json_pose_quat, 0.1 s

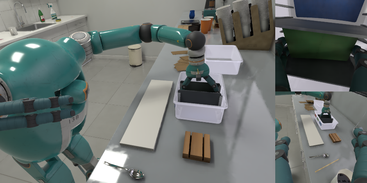R 308 -273 293, 41 87 -29, 91 -34 25, 126, tips 0 -75 146, 12 74 147, -12 74 147. L 603 220 44, 14 0 -99, -99 -3 -14, 126, tips 0 74 145, 12 -76 145, -12 -75 146. Base. Camera 575 -499 482, -28 81 -51, 96 29 -8
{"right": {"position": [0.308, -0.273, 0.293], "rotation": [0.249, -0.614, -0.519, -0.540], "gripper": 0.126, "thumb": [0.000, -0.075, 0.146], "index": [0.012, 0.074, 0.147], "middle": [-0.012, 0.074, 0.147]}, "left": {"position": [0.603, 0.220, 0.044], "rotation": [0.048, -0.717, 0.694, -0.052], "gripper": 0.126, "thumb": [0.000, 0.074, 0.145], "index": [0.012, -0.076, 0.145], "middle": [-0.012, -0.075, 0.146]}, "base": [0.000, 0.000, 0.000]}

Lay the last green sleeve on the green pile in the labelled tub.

{"right": {"position": [0.309, -0.273, 0.293]}, "left": {"position": [0.602, 0.221, 0.044], "index": [0.012, -0.079, 0.144], "middle": [-0.012, -0.077, 0.145]}}
